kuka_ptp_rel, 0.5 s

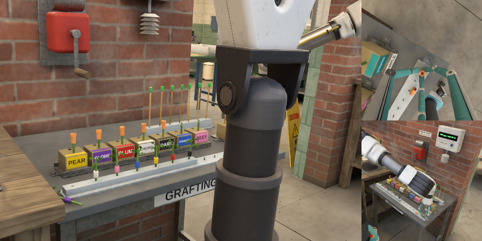R joints 48 75 -88 114 61 -61 -140, 397 -414 23, 0 0 -100, -99 -12 0, 9, tips 0 -11 200, 10 5 200, -9 5 200. Torso joints 462. Camera -446 414 401, 83 -49 -27, -50 -86 5

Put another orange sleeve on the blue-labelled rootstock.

PTP_REL {A1 3.47, A2 -3.50, A3 2.58, A4 5.28, A5 0.93, A6 -8.50, A7 6.04}
GRIP(0.0)
SET_thumb({thumb_x 0.0, thumb_y 5.9, thumb_z -2.3})
SET_index({index_x -9.3, index_y -5.6, index_z -4.2})
SET_middle({middle_x 10.4, middle_y -4.6, middle_z -3.6})
